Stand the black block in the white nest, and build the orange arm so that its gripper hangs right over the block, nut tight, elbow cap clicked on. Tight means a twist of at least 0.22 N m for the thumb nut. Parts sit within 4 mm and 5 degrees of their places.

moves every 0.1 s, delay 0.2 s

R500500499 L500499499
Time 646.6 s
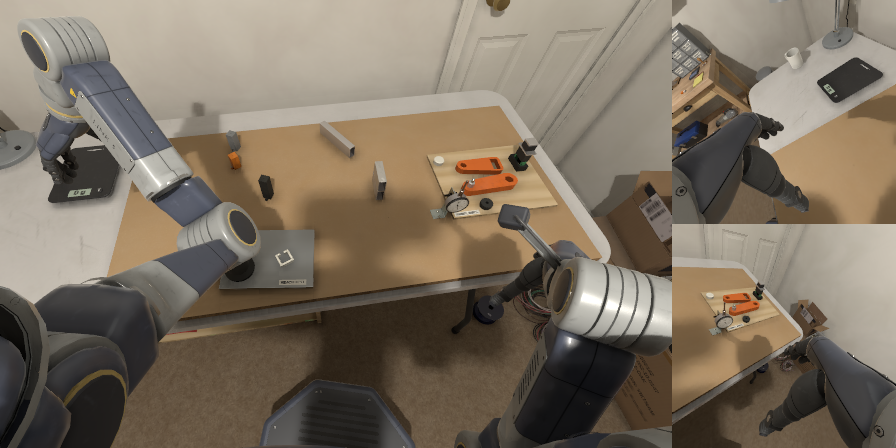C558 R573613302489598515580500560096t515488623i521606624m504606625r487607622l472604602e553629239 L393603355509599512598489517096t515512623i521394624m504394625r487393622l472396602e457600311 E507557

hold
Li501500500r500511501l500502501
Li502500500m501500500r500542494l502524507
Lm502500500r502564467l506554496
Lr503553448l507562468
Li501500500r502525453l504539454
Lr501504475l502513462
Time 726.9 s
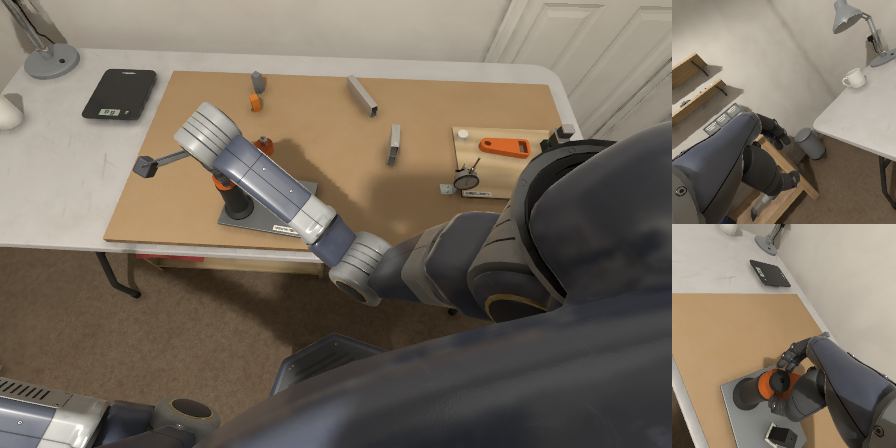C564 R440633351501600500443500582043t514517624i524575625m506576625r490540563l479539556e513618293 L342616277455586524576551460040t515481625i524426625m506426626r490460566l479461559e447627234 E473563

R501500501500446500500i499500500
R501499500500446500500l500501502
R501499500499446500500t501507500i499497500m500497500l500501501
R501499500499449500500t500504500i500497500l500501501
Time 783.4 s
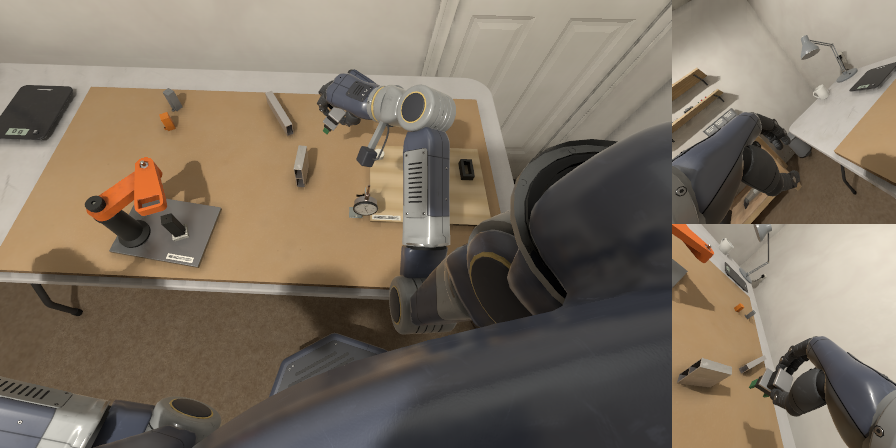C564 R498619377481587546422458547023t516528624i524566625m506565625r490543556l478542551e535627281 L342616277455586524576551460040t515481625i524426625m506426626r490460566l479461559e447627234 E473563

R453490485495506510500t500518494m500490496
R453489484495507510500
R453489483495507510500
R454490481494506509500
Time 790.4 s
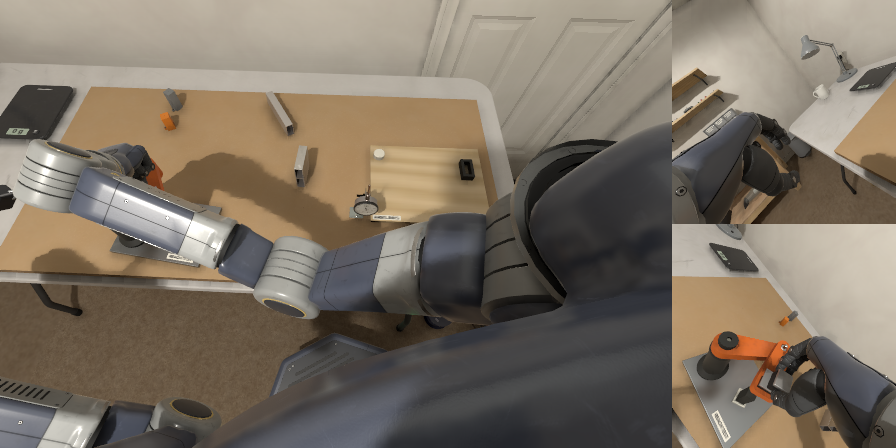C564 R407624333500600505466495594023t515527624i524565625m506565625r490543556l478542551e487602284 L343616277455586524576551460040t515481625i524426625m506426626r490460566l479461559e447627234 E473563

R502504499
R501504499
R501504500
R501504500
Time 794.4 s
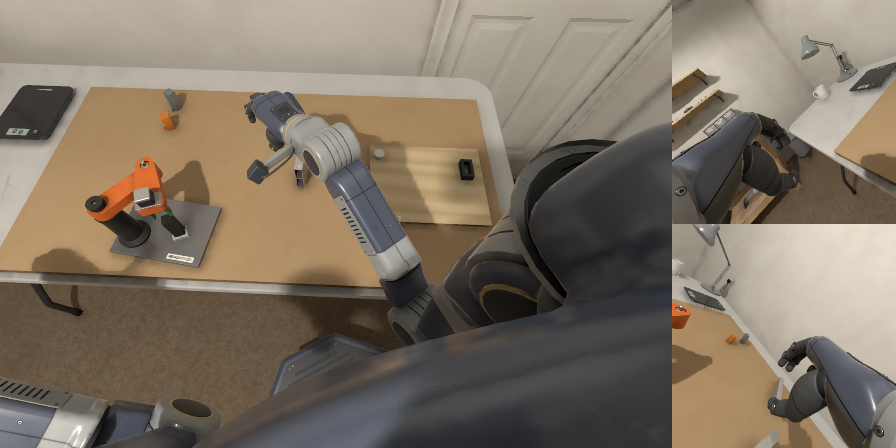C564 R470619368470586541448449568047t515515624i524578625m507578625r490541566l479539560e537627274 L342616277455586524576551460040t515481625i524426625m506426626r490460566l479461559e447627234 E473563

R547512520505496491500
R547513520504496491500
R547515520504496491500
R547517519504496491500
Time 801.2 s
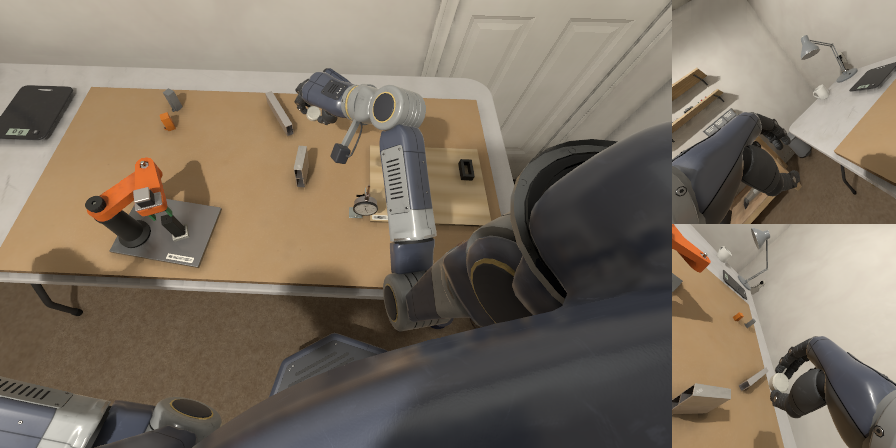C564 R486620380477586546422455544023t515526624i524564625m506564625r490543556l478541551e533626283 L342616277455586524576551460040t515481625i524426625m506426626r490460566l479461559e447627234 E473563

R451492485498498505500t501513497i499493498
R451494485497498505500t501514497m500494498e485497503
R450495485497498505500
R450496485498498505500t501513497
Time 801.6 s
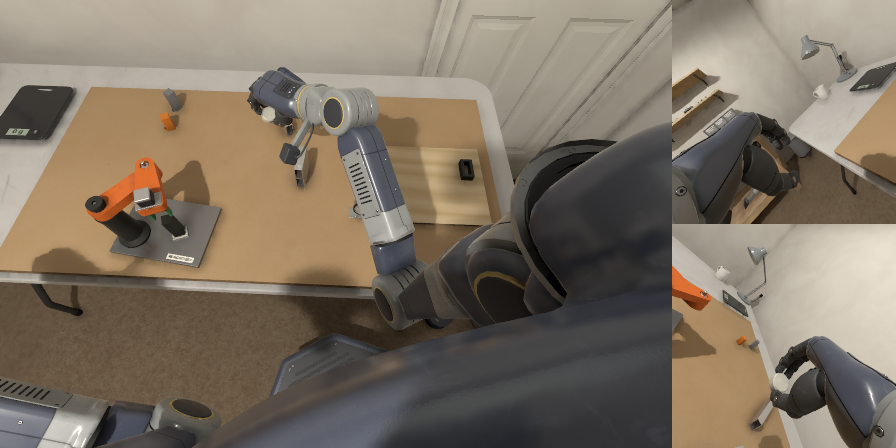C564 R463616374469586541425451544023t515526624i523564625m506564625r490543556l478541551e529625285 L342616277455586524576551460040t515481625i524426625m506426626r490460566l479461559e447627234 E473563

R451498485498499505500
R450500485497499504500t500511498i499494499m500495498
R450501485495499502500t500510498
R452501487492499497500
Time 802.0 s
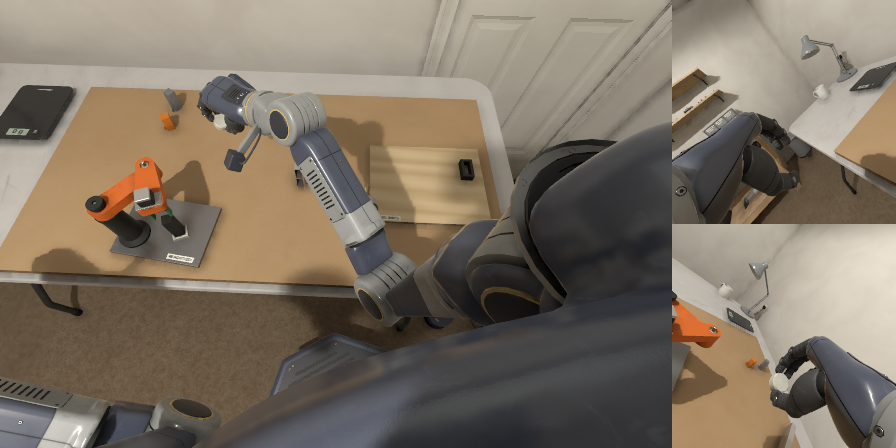C564 R441614367462585537427448545023t515526624i524564625m506564625r490543556l478541551e522623286 L342616277455586524576551460040t515481625i524426625m506426626r490460566l479461559e447627234 E473563

R455502488489499492500t500509498i500495498m501496498
R461503490488499489500t500507499i500496499m501497499
R467504492489499487500t500506499i500497499m500498499
R471504493489500486500r500500501l501500501
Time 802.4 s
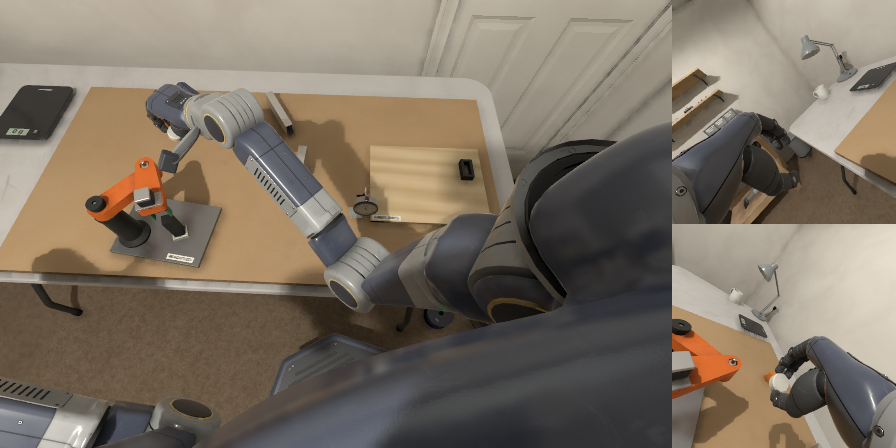C564 R419616361466590526424457550023t515526624i524564626m506564625r490543556l478541551e509617291 L342616277455586524576551460040t515481625i524426625m506426626r490460566l479461559e447627234 E473563

R473505493490500485500t501506499
R475507494491500486500t501505499i499498499r500499502l501499502
R478509494492500488500
R486511495495500492500t501506498i499497499
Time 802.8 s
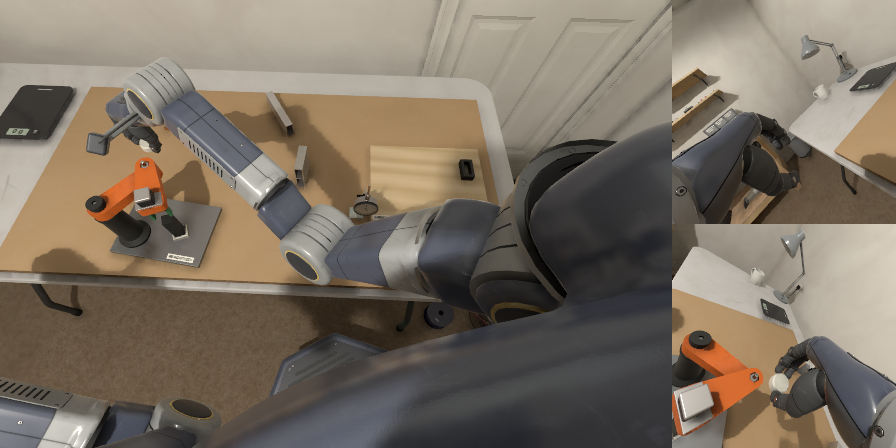C564 R406618358486599509418483554024t514525625i524564625m506565625r490543557l478541552e493602298 L343616277455586524576551460040t515481625i524426625m506426626r490460566l479461559e447627234 E473563

R493511498498500496500t501508498i499496499m500497499
R499507499499500499500t501511498i499495499m500495499r500501499l500501499
Rt501515497i499492498m500493498r500501498
Rt501516496l500501498
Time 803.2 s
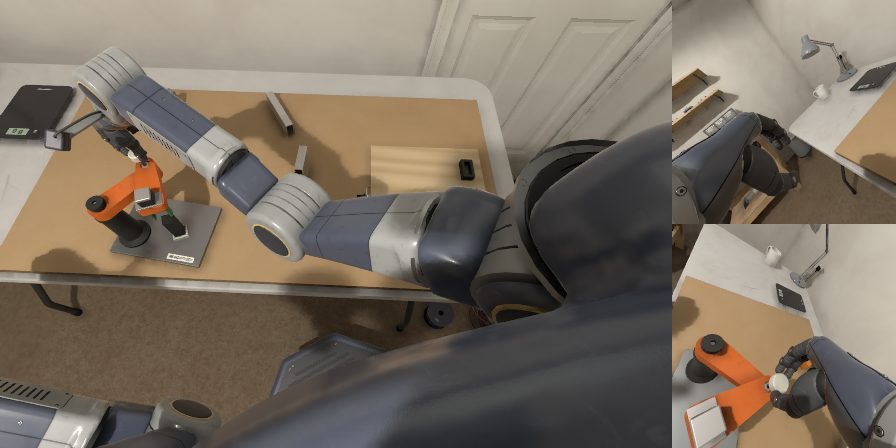C564 R399624356500600501416500555024t515525624i524564625m506565625r490542558l479541553e486591302 L343616277455586524576551460040t515481625i524426625m506426626r490460566l479461559e448627234 E473563

Rt501514496
Rt501511497i499494498m500494498
Rt501509498i499495499m500495498
Rt501508498m500496498r499500499
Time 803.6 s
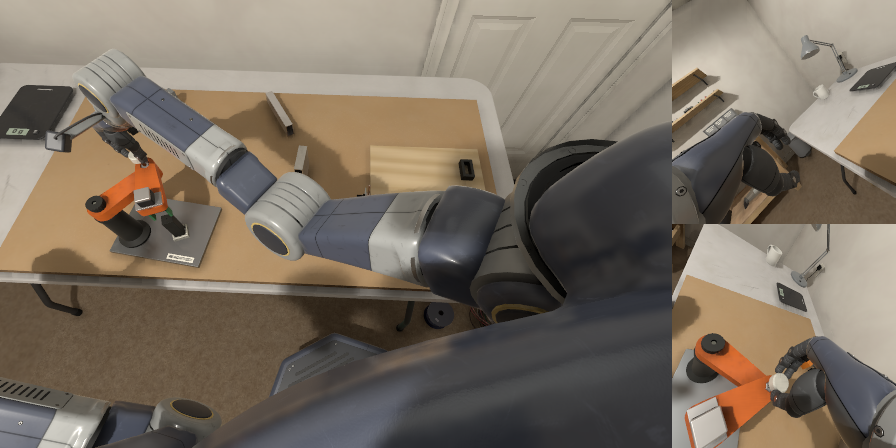C564 R399624355500600501416499555023t515526624i524564625m506565625r490543557l478542551e486591302 L343616277455586524576551460040t515481625i524426625m506426626r490460566l479461559e447627234 E473563

R502499500
hold
hold
Rt500510498
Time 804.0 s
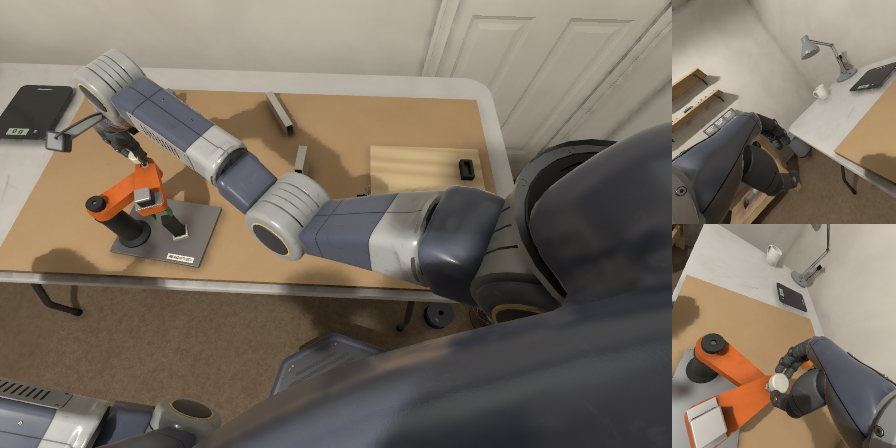C564 R399624356500600501416499555024t515525624i524564626m506564625r490543556l478542551e486591302 L343616277455586524576551460040t515481625i524426625m506426626r490460566l479461559e447627234 E473563

Rt500511498
R501500499i499494498
R501502499
R501503499t501510498
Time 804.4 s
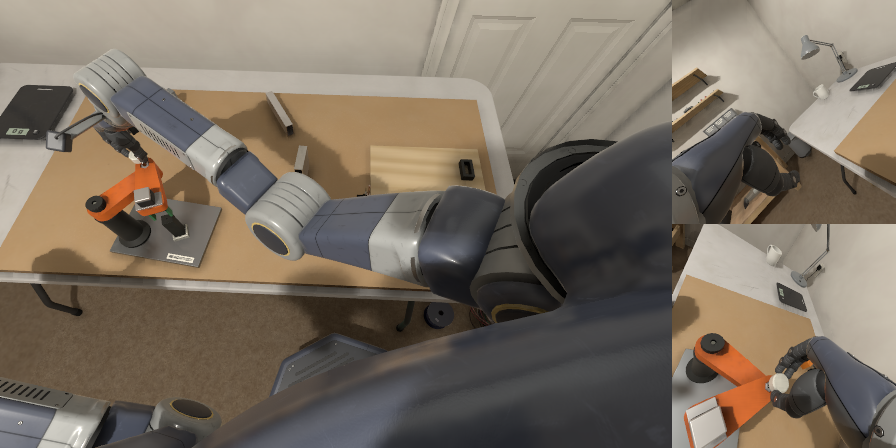C564 R399624356500600501416499555023t515526624i524564626m506565625r489543556l478542551e486591302 L343616277455586524576551460040t515481625i524426625m506426626r490460566l479461559e447627234 E473563

R501504499t502509498i499495499
R501504499i499496499
R502504499
R502504500t501518495i499490497m500492497r500500501l500500501
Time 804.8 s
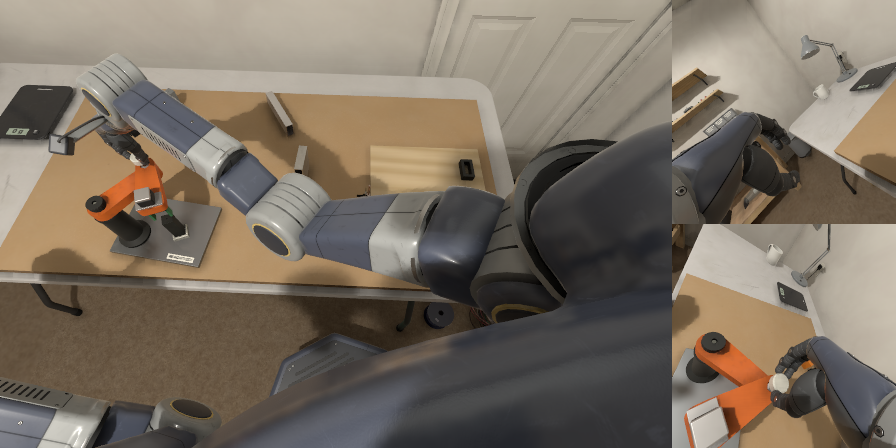C564 R399626355500600501416499555024t515526624i524564626m506565625r489543556l478542551e486592302 L343616277455586524576551460040t515481625i524426625m506426626r490460566l479461559e447627234 E473563

R501504500t503532488i498484494m500485494
R501504500t504540482i497479491m499481491
R502505499i496480492l501500500
R502506500t505540481i496480492m499481491r500501499
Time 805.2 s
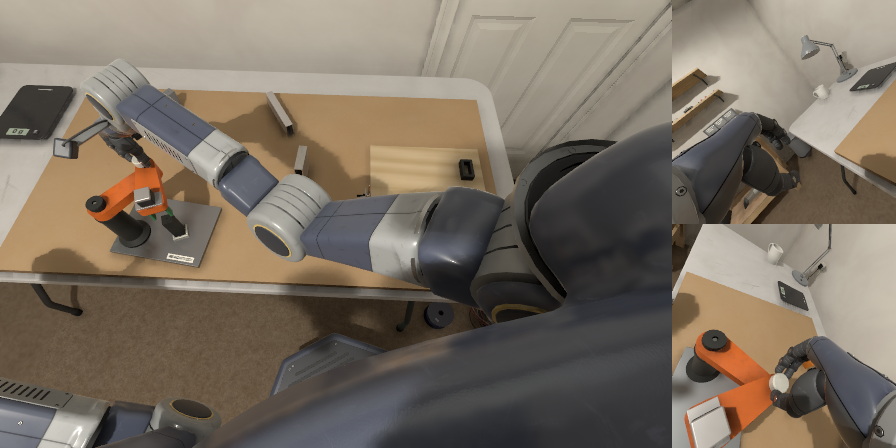C564 R399628356499600501416499555022t515526624i524563625m506564625r489543557l478542552e486592302 L343616277455586524576551460040t515481625i524426625m506426626r490460566l479461559e447627234 E473563

R501507500499500499500t505540482
R501503501i497479492l500500499
R502504500
R502505500
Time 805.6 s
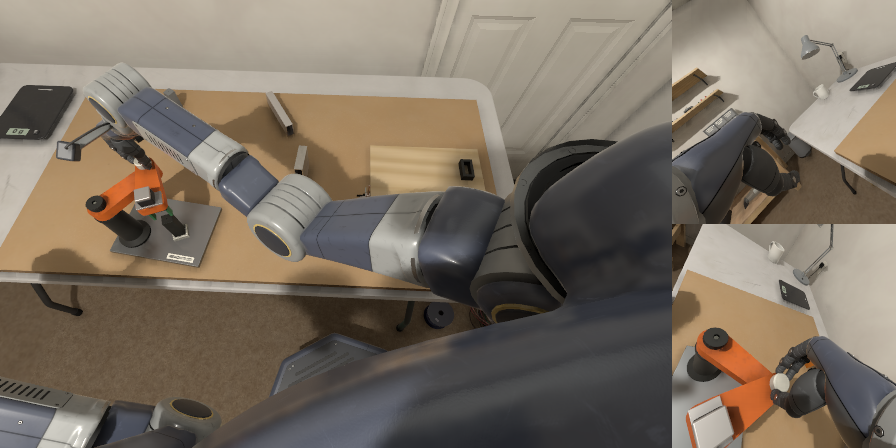C564 R399629356500600500416500555021t515527624i523563625m503563624r490543556l478542552e486592302 L342616277455586524576551460040t515481625i524426625m506426626r490460566l479461559e447627234 E473563

R502506500
R502508500
R502509500
R502510500t502540482m502483493
R502511500
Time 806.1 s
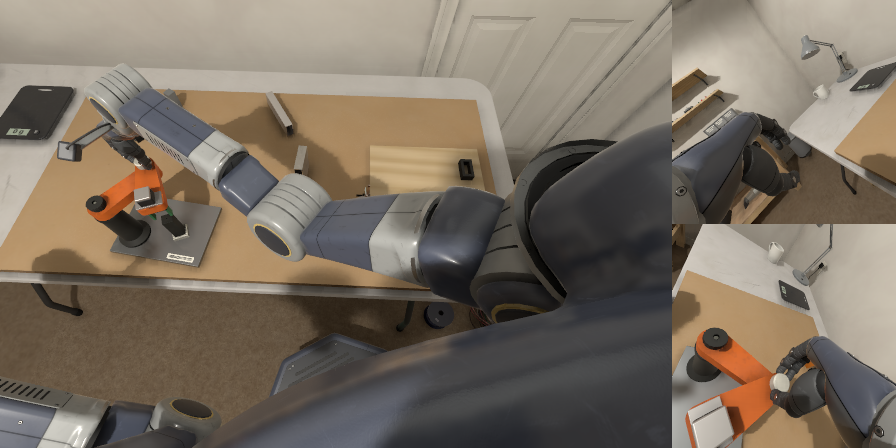C564 R398629356499600500416499555021t516527624i521563625m503562624r490543556l478542551e486592302 L342616278455586524576551460040t515481625i524426625m506426626r490460566l479461559e447627234 E473563

R502511500
hold
Rt504540481i499479492m500482491
hold
hold
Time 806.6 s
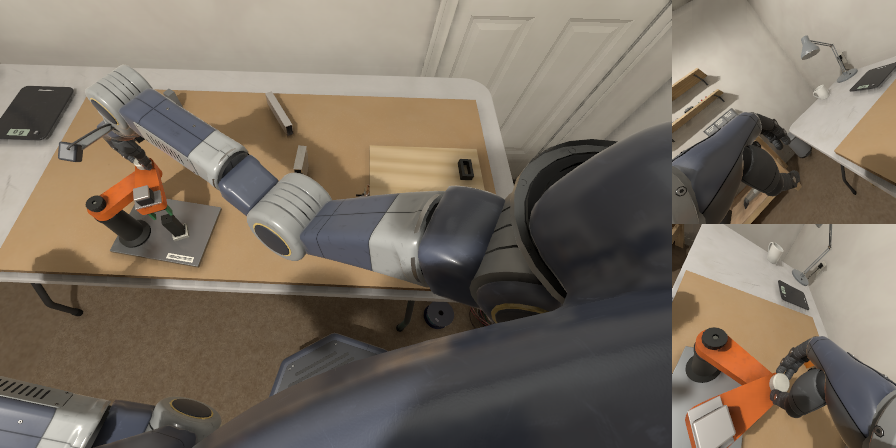C564 R398630356499600500417499555021t516526624i522563625m505563625r490543556l478542551e485592303 L342616278455586524576551460040t515481625i524426625m506426626r490460566l479461559e446627235 E473563

R502507498
R502504498
R502502498
R502500498t502532488i497485494m499486494
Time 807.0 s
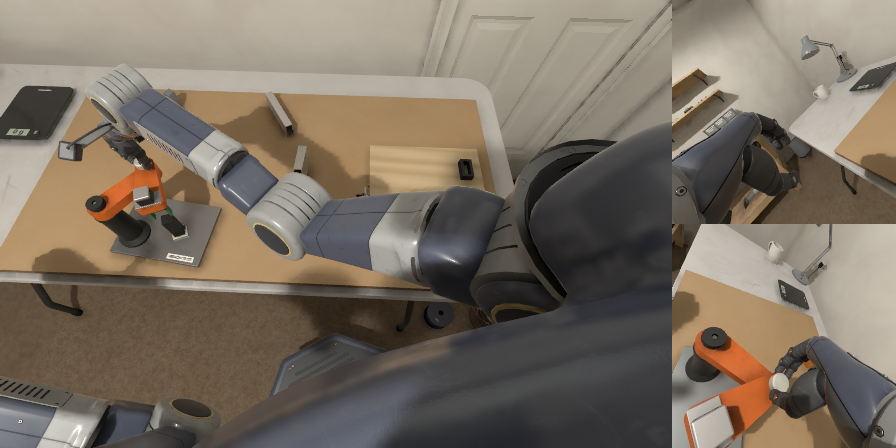C564 R398630356500600500417500555021t517526624i524562625m506563624r490543556l478542551e486592302 L342616278455586524576551460040t515481625i524426625m506426626r490460566l479461559e447627234 E473563

R502499498t500511497i499495498m500495498
Rt500499500i500501500m500501500
Rt500498500i500502500m500502500
R501499499t500497500i500503500m500503500
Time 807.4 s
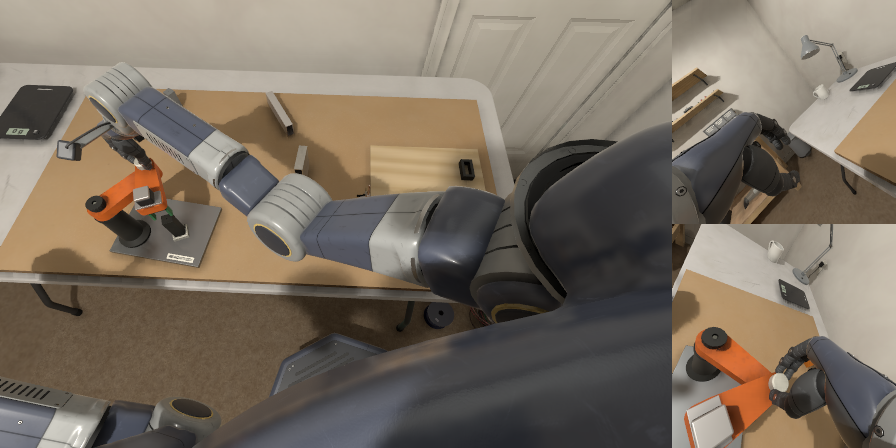C564 R399629356500600500417500555023t517526624i524564625m506563625r490543556l478542551e486592302 L342616277455586524576551460040t515481625i524426625m506426626r490460566l479461559e447627234 E473563

Rt500496500i500503500m500504500
Rt499490500i500512500m500512500r500498503l501498504
Rt498493500i500510500r500499503l500499503
Rt498496500r500498506l501498506
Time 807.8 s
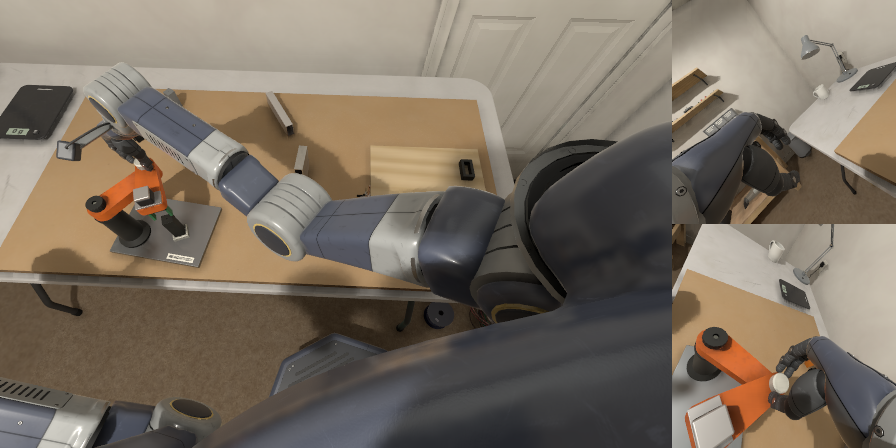C564 R399629356500600500416500555030t517522624i524567625m506567625r490543556l478542551e486592302 L343616277455586524576551460040t515481625i524426625m506426626r490460566l479461559e447627234 E473563

Rt499500500m500502500r500499503
R502497499r500500502l500500503
R502490499r500500502l500500502
R502482499501500501500t500498500i500503500m500503500
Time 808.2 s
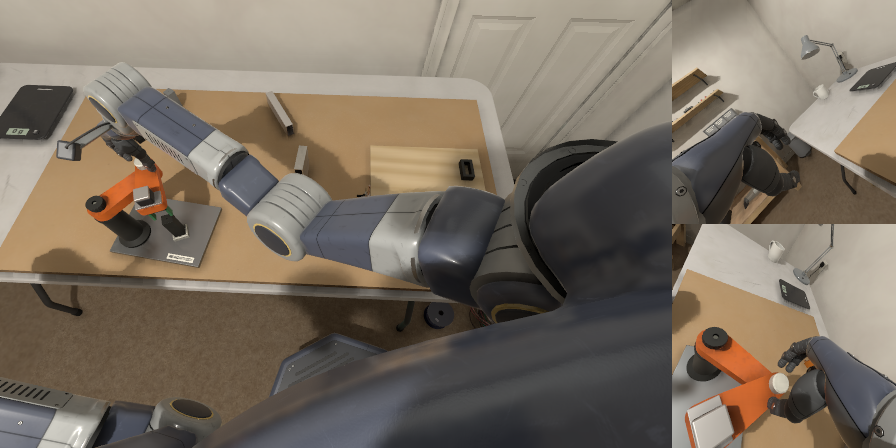C564 R399629356500600500416500555045t515516624i524576625m506577625r490541562l478539557e486592302 L343616277455586524576551460040t515481625i524426625m506426626r490460566l479461559e447627234 E473563

R505474500502500503500r500500502
R511473501503500505500t500496500i500505500m500504500r500500502l501500501e504509495
R519477503506500508500t500493500i500507500m500507500l501500501
R525484503509500511500t500496500i500504500m500503500
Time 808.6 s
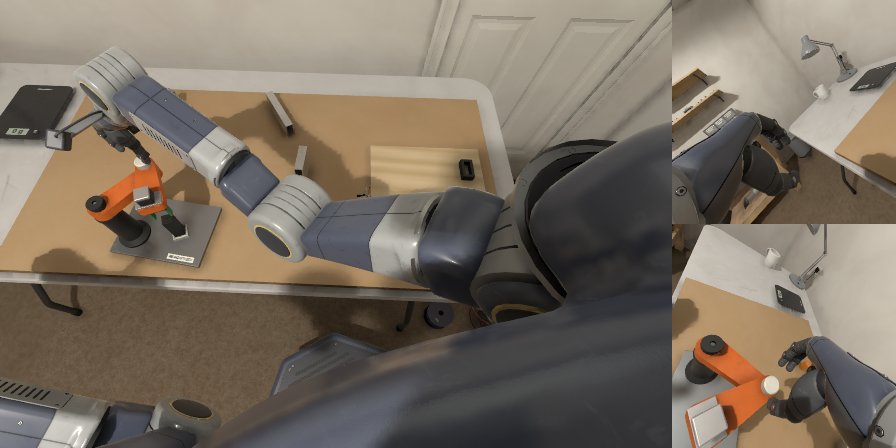C564 R400621356497600502417497555049t515515624i524579625m506579625r490541564l478539558e487592301 L343616277455586524576551460040t515481625i524426625m506426626r490460566l479461559e447627234 E473563

R527487504510500512500t500490500i500510500m500510500r500499501
R528487505510500513500t500497500i500503500m500503500
R528486505510500513500t500490500i500510500m500510500r500499501
R527487504510500513500t500497500i500502500m500503500
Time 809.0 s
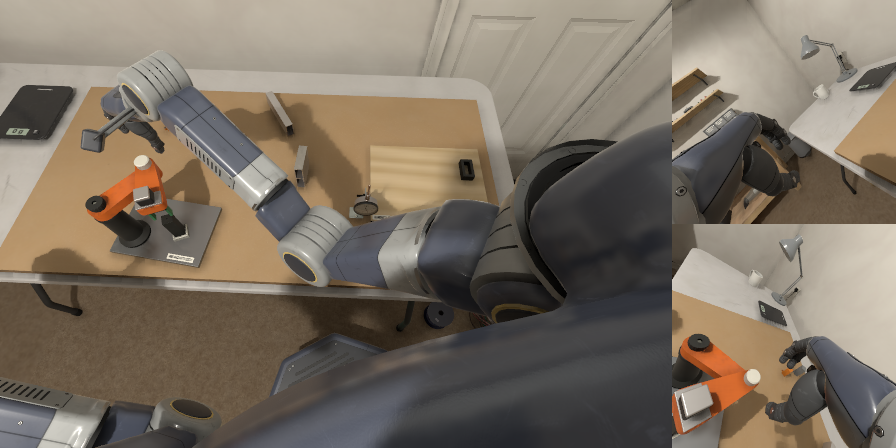C564 R409613358480597515419475553065t515507624i524587625m506587625r490541565l479539559e494604297 L343616277455586524576551460040t515481625i524426625m506426626r490460566l479461559e447627234 E473563

R524488503509500512500t500489500i500510500m500511500
R522490503508500510500t500496500i500504500m500503500
R517492503506500508500t500490499i500510499m500510500
R512495502504500506500t500491498m500510500
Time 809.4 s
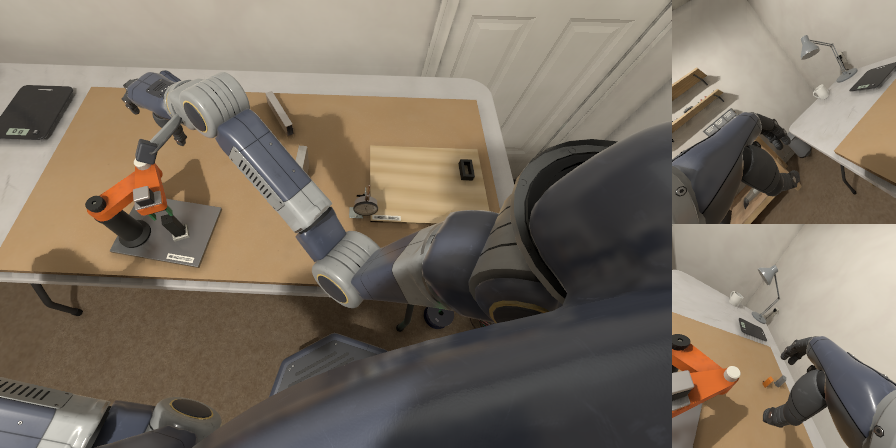C564 R419607360463588529426453548082t515498625i524595626m506595625r490540566l479539559e506615292 L342616277455586524576551460040t515481625i524426625m506426626r490460566l479461559e447627234 E473563

R507497501i500506500m500509500
Rt500495499i500504499
hold
hold
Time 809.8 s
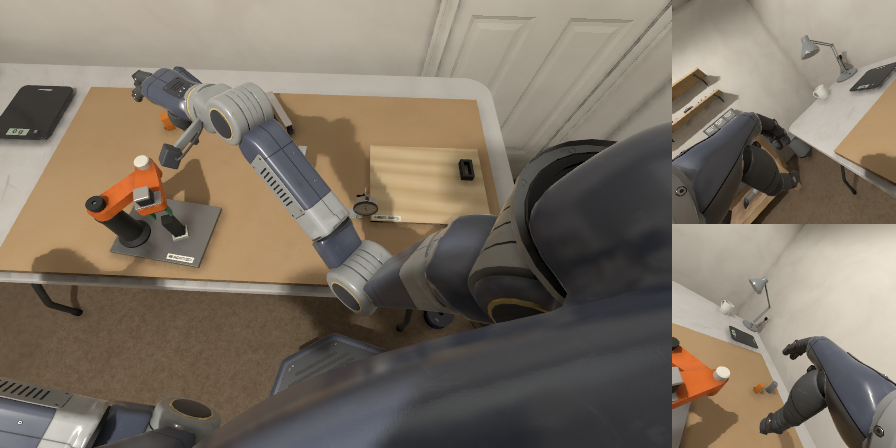C564 R423606361457584533429446545096t515488623i524604625m506606625r490540566l479539559e512619289 L342616277455586524576551460040t515481625i524426625m506426626r490460566l479461559e447627234 E473563

Ri500501500
hold
hold
hold
hold
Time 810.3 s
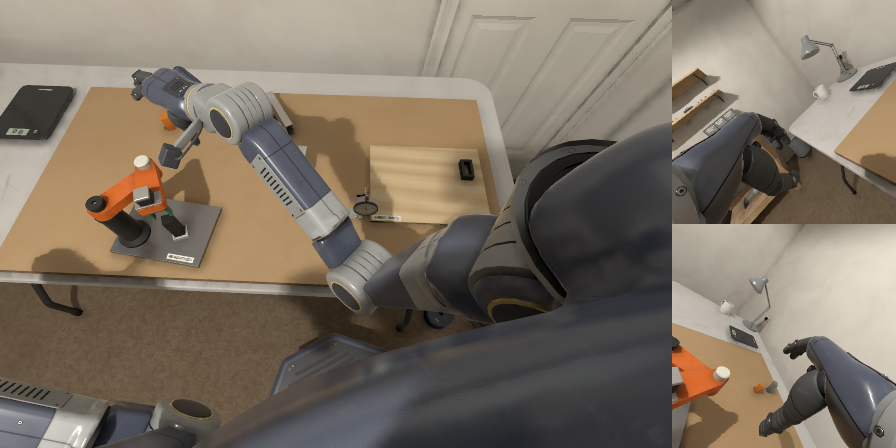C564 R423606361457584533429446545096t515487623i524606624m506606625r490540566l479539559e512619289 L342616277455586524576551460040t515481625i524426625m506426626r490460566l479461559e447627234 E473563

hold
hold
hold
hold
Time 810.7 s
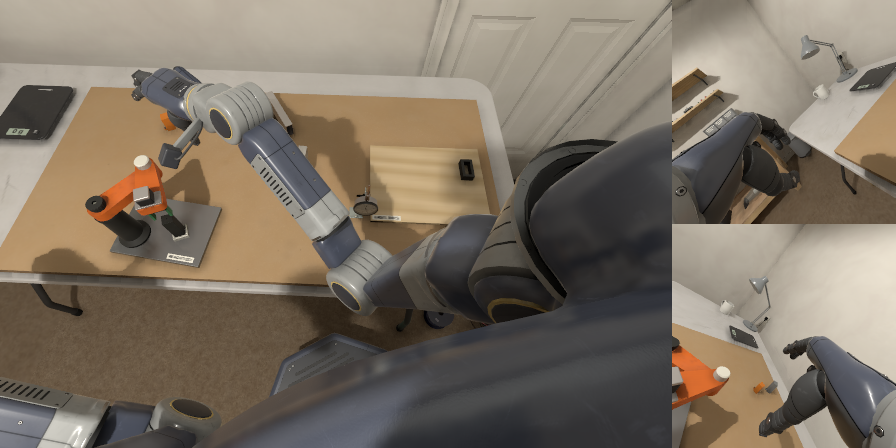C564 R423606361457584533429446545096t515487623i524606624m506606625r490540566l479539559e512619289 L342616277455586524576551460040t515481625i524426625m506426626r490460566l479461559e447627234 E473563

hold
hold
hold
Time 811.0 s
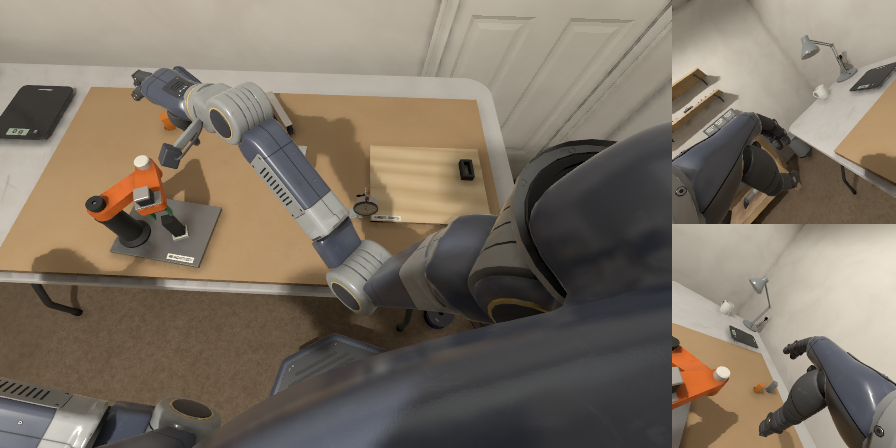C564 R423606361457584533429446545096t515487623i524606624m506606625r490540566l479539559e512619289 L342616277455586524576551460040t515481625i524426625m506426626r490460566l479461559e447627234 E473563

hold
hold
hold
hold
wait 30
done
